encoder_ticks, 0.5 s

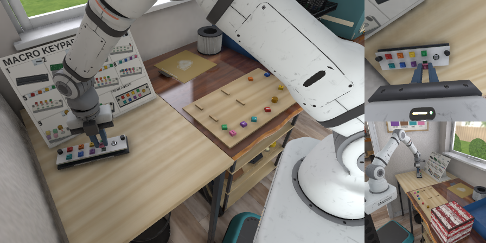R joints -10 48 89 0 42 55, 654 103 59, 1 0 -100, -71 -71 -1, 15. Torso joints 483. Base. Camera 202 366 577, 37 -61 -70, -87 -49 -4
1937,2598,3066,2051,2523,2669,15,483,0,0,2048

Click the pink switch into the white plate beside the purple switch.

1937,2605,3065,2052,2514,2667,0,483,0,0,2048
